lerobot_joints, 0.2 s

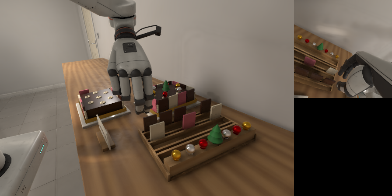R joints -13 10 105 -64 98 90, 538 -26 926, -2 1 -100, -13 -99 0, 19, tips 21 46 177, 34 86 178, 9 86 178, -14 57 94, -30 55 84. Torso joints 395. Camera 438 -406 1121, 27 87 -41, 94 -33 -6
{"j1.pos": -12.6, "j2.pos": 10.2, "j3.pos": 105.0, "j4.pos": -64.2, "j5.pos": 98.2, "j6.pos": 90.0, "grip.pos": 14, "thumb_x.pos": 21.3, "thumb_y.pos": 46.1, "thumb_z.pos": 176.5, "index_x.pos": 34.1, "index_y.pos": 86.4, "index_z.pos": 177.9, "middle_x.pos": 9.1, "middle_y.pos": 86.4, "middle_z.pos": 177.7, "ring_x.pos": -13.9, "ring_y.pos": 56.9, "ring_z.pos": 93.6, "little_x.pos": -30.4, "little_y.pos": 55.0, "little_z.pos": 84.4, "t1.pos": 395.4}

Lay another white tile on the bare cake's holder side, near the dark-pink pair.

{"j1.pos": -8.6, "j2.pos": 9.8, "j3.pos": 106.5, "j4.pos": -64.0, "j5.pos": 87.8, "j6.pos": 86.8, "grip.pos": 14, "thumb_x.pos": 21.3, "thumb_y.pos": 46.7, "thumb_z.pos": 176.5, "index_x.pos": 34.0, "index_y.pos": 85.6, "index_z.pos": 178.1, "middle_x.pos": 9.1, "middle_y.pos": 86.5, "middle_z.pos": 177.7, "ring_x.pos": -13.9, "ring_y.pos": 57.0, "ring_z.pos": 93.8, "little_x.pos": -30.2, "little_y.pos": 55.0, "little_z.pos": 84.4, "t1.pos": 395.4}
